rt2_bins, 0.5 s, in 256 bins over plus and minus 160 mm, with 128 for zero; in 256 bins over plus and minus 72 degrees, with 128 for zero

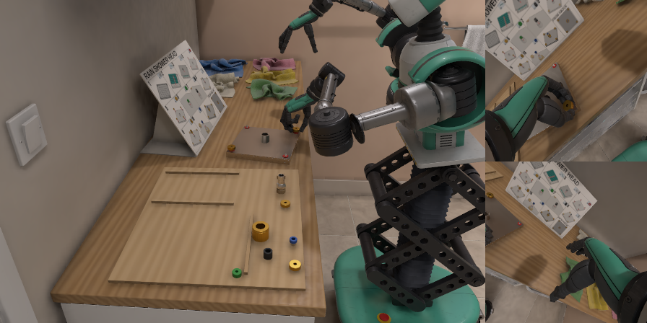R 399 -330 238, 0 0 -100, 100 0 0, 96, tips 15 -12 123, 21 106 124, 4 106 125, -13 107 122, -28 104 102. L 403 -93 37, -1 0 -100, -98 22 1, 18, tips 16 -31 124, 23 -64 125, 6 -64 124, -10 -40 65, -21 -39 59. Base. Camera 447 1185 625, 10 -87 -49, -100 -10 -3

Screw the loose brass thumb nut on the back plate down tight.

0 128 128 128 128 128 128 0 128 128 128 128 128 128 128 128 128 128 128 128 128 128 128 128 128 129 127 127 27 252 127 127 127 128 130 127 128 130 127 128 128 125 129 127 126 128 128 128
